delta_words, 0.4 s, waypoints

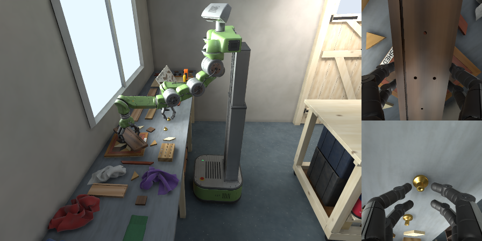R -136 876 1520, 5 96 -29, 98 0 19, 34, tips 19 -25 147, 18 25 146, -18 25 146, -18 -24 147. L -379 806 1169, 1 100 0, -79 1 -62, 88, tips 19 53 147, 18 -51 147, -18 -51 147, -18 53 146. Base. Camera 1729, -2 51 86, 100 5 0

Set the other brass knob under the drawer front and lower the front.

R up 54 open 1t500500501i500500500m500499500r500500499 L up 1 close 15t500473498i499547491m499547491r499449490 B500500500
